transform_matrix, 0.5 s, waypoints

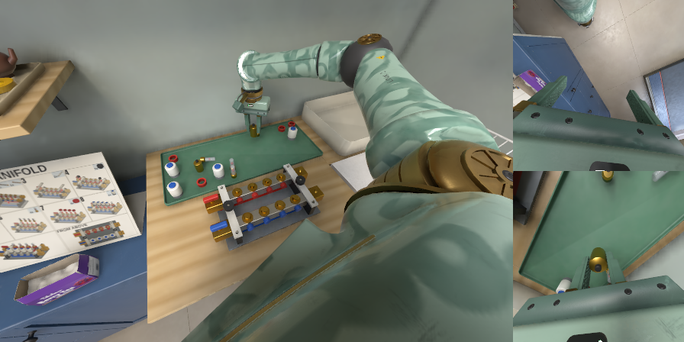R 524 -411 1009, -2 -1 -100, 84 54 -3, 29. L 205 462 1123, 0 1 -100, -50 87 1, 110. Base. Head -42 50. Camera 110 -53 1411, 48 -43 -77, -67 -74 0
right matrix: -0.538 0.843 -0.023 0.524 0.843 0.538 -0.011 -0.411 0.003 -0.026 -1.000 1.009; gripper: 0.029
left matrix: -0.866 -0.501 0.005 0.205 -0.501 0.866 0.008 0.462 -0.008 0.005 -1.000 1.123; gripper: 0.110
base: 0.000 0.000 0.000
head: -0.732 0.872

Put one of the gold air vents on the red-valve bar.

right matrix: -0.538 0.843 -0.023 0.524 0.843 0.538 -0.012 -0.410 0.002 -0.026 -1.000 1.010; gripper: 0.024
left matrix: -0.866 -0.501 0.005 0.204 -0.501 0.866 0.007 0.463 -0.008 0.004 -1.000 1.123
base: -0.018 0.084 0.000
